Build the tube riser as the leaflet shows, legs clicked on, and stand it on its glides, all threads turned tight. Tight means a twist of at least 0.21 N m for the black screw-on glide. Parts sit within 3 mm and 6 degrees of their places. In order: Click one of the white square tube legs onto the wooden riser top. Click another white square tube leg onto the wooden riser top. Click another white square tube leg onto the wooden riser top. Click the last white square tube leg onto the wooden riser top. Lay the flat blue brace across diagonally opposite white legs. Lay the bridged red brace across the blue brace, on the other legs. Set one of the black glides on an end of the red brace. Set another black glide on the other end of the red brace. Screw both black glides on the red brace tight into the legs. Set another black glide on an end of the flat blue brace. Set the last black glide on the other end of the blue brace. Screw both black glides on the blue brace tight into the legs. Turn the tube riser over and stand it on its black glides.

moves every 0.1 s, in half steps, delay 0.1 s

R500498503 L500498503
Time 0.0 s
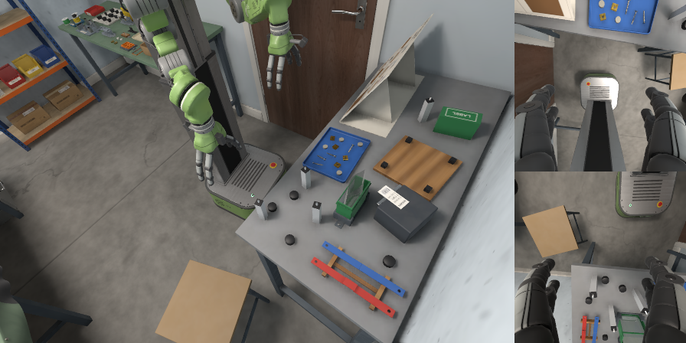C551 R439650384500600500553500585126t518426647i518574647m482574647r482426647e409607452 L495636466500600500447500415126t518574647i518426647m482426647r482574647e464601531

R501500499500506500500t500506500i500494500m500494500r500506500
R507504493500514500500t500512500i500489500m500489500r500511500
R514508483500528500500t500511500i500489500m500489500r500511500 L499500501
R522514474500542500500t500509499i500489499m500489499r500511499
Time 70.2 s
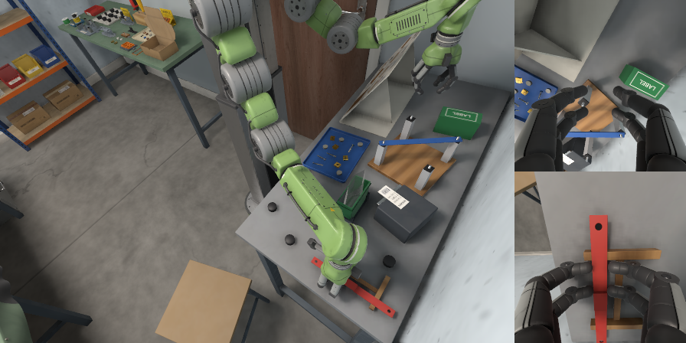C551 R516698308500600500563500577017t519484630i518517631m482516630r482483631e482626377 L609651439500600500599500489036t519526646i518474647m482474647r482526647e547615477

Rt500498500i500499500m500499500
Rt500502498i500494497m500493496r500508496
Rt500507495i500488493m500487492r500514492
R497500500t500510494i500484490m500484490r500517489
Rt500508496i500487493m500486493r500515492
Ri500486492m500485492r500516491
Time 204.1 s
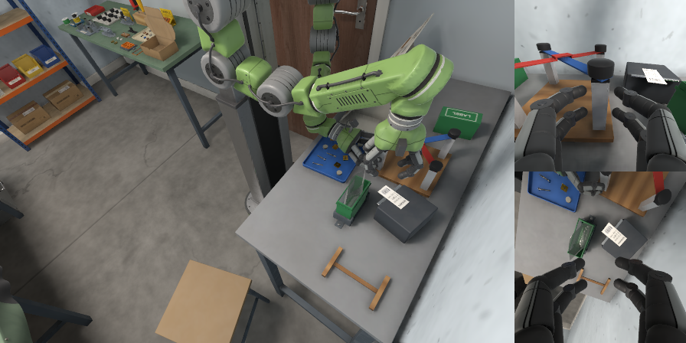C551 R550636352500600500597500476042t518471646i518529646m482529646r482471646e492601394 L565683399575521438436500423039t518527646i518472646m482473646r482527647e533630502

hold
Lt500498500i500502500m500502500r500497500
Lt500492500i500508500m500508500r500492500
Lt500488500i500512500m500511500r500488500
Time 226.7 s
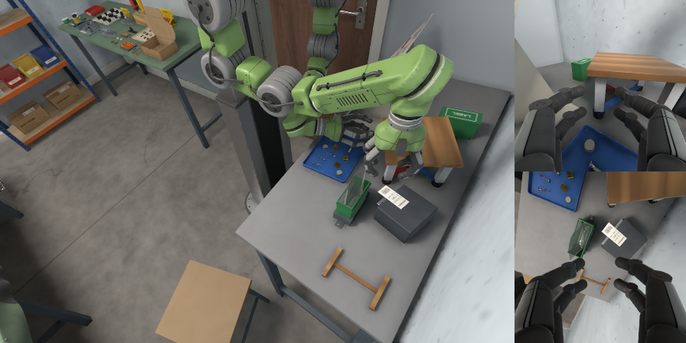C551 R551636352500600500597500476042t518471646i518529646m482529646r482471646e492601394 L561677424598517487488497401042t518529646i518471646m482471647r482529646e532631491

hold
hold
hold
L489492502
L478486504
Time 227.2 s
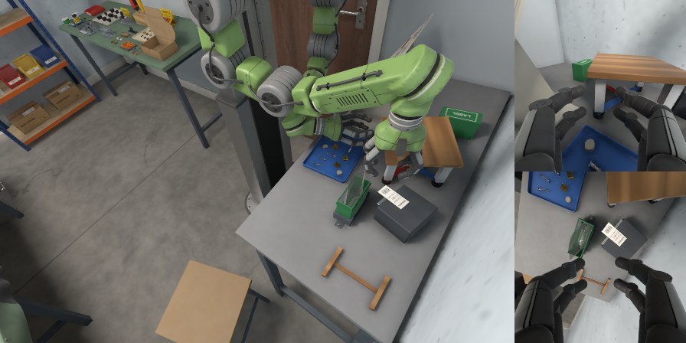C551 R551636352500600500597500476042t518471646i518529646m482529646r482471646e492601394 L560676424598517488488497401042t518529646i518471646m482471647r482529646e532631491

L465476505
L458470507
L461472507
L472480505
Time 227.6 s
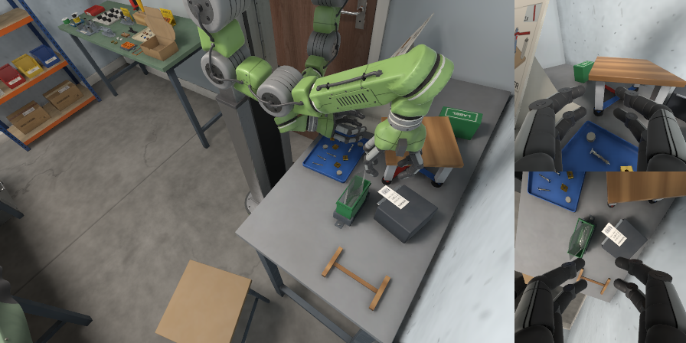C551 R551636352500600500597500476042t518471646i518529646m482529646r482471646e492601394 L552671425598517487488497401042t518529646i518471646m482471647r482529646e532629490

L486490502
hold
hold
hold
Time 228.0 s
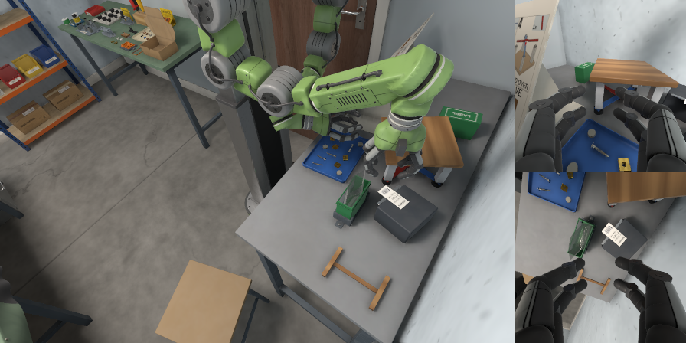C551 R551636352500600500597500476042t518471646i518529646m482529646r482471646e492601394 L551670425598517488488498401042t518529646i518471646m482471647r482529646e531629490

hold
hold
hold
hold
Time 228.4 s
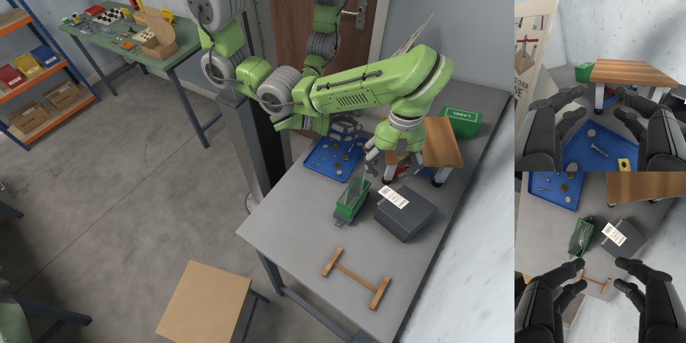C551 R551636352500600500597500476042t518471646i518529646m482529646r482471646e492601394 L551670425598517488488498401042t518529646i518471646m482471647r482529646e531629490

hold
hold
hold
hold
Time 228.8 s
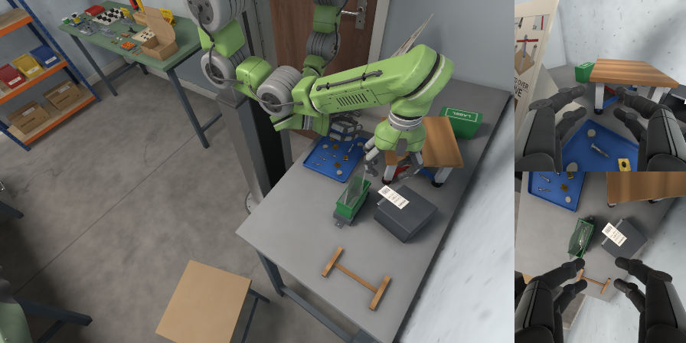C551 R551636352500600500597500476042t518471646i518529646m482529646r482471646e492601394 L551670425598517488488498401042t518529646i518471646m482471647r482529646e531629490

done
